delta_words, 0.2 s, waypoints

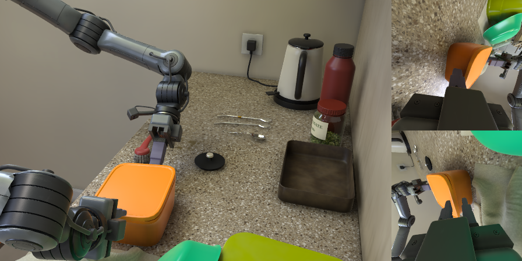R -149 509 563, 16 61 78, -12 79 -60, 26. L -97 538 790, -16 58 -80, -12 -82 -56, 0. Base. Camera 599, 0 48 88, 100 0 0

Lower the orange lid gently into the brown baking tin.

R left 4 up 5 away 3 tipaway 3 tipright 1 open 4 L down 1 tipaway 0 open 1
